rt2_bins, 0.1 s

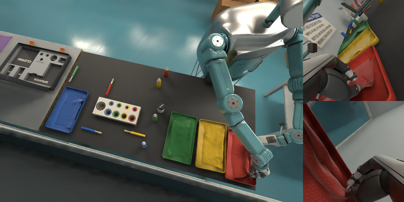R 718 -144 35, 25 -32 -91, 54 83 -15, 0, tips 16 45 121, 21 58 124, 4 56 124. L 568 -60 35, 3 -22 -98, 19 96 -21, 0, tips 15 -47 122, 21 -60 125, 4 -63 124. Base. Camera 533 -695 1003, -37 11 -92, 26 97 2

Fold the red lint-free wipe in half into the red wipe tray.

0 128 128 128 128 128 128 255 129 126 130 128 129 129 128 128 128 128 128 128 128 128 128 255 127 130 129 128 127 128 128 128 128 128 128 128
